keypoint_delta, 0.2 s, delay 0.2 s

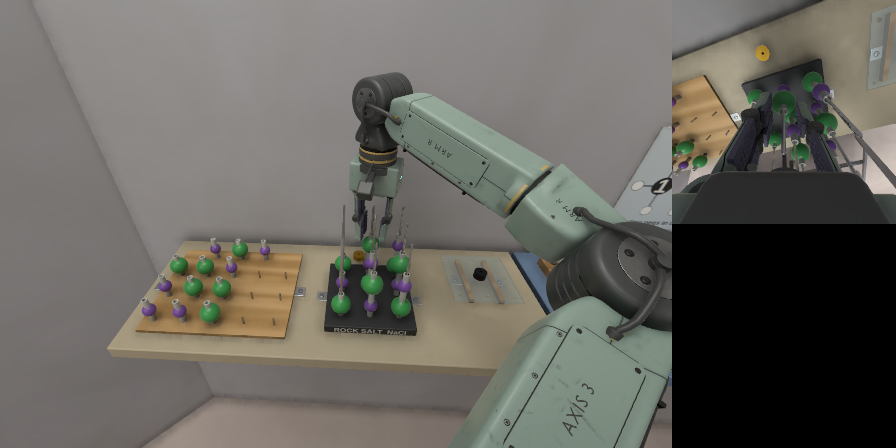R 71 364 490, 0 100 0, 94 0 -35, 30. Camera 501, 0 58 81, 100 0 0

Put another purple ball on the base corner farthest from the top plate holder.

R500463500505499498494500502
